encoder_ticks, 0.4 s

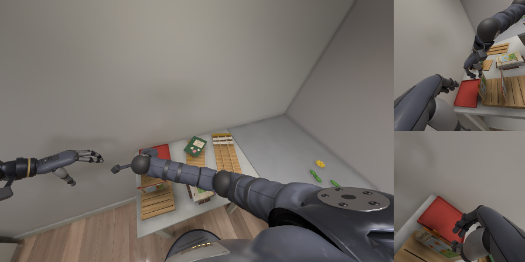R joints 35 -5 -62 80 -9 -83 64, 529 102 152, 7 0 -100, 100 -4 7, 12, tips 15 33 124, 24 60 125, 6 60 125, -10 41 66, -21 39 60. L joints 43 75 -54 97 122 -53 -56, 484 314 281, 0 -24 -97, -50 84 -21, 96, tips 15 12 123, 21 -106 124, 4 -106 125, -13 -107 122, -28 -104 102. Torso joints 910. Base. Camera 125 -25 771, 64 -21 -74, -31 -95 0
2442,1993,1348,2962,1947,1106,2781,12,15,33,124,24,60,125,6,60,125,-10,41,66,-21,39,60,2540,2899,1434,3151,3440,1447,1406,96,15,12,123,21,-106,124,4,-106,125,-13,-107,122,-28,-104,102,910,0,0,2048

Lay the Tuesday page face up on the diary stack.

2463,2022,1246,2938,1952,1142,2886,13,15,33,124,24,61,125,6,60,125,-10,41,66,-21,39,60,2539,2898,1434,3149,3441,1447,1404,96,15,12,123,21,-106,124,4,-106,125,-13,-107,122,-28,-104,102,911,0,0,2048
